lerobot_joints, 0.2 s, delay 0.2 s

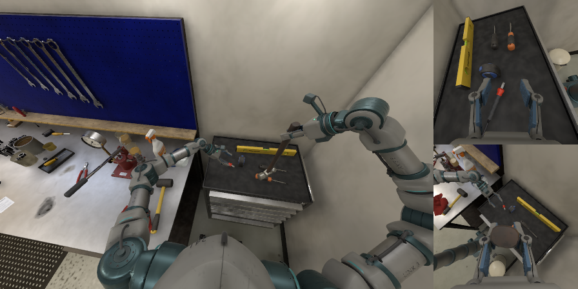R joints 110 58 -71 107 -72 82 8, 476 -202 547, 41 46 -79, 74 -68 -2, 31. L joints 67 29 -77 73 -66 53 -79, 576 13 173, 4 -77 -63, -97 13 -22, 57. Torso joints 564. Base. Head 8 50. Camera 64 8 943, 63 10 -77, 15 -99 0
{"right_j1.pos": 109.8, "right_j2.pos": 58.3, "right_j3.pos": -71.0, "right_j4.pos": 106.9, "right_j5.pos": -72.1, "right_j6.pos": 82.3, "right_j7.pos": 8.4, "right_grip.pos": 32, "left_j1.pos": 66.6, "left_j2.pos": 29.3, "left_j3.pos": -77.5, "left_j4.pos": 73.0, "left_j5.pos": -66.3, "left_j6.pos": 52.5, "left_j7.pos": -78.7, "left_grip.pos": 60, "t1.pos": 564.5, "forward.pos": 0.0, "left.pos": 0.0, "turn_left.pos": 0.0, "pan.pos": 8.5, "tilt.pos": 50.4}

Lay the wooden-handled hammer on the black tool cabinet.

{"right_j1.pos": 106.1, "right_j2.pos": 54.8, "right_j3.pos": -70.8, "right_j4.pos": 99.1, "right_j5.pos": -64.6, "right_j6.pos": 82.8, "right_j7.pos": -11.8, "right_grip.pos": 22, "left_j1.pos": 56.4, "left_j2.pos": 30.8, "left_j3.pos": -67.2, "left_j4.pos": 73.7, "left_j5.pos": -53.3, "left_j6.pos": 51.5, "left_j7.pos": -88.2, "left_grip.pos": 64, "t1.pos": 564.5, "forward.pos": 0.1, "left.pos": 0.1, "turn_left.pos": 0.0, "pan.pos": 8.4, "tilt.pos": 50.4}
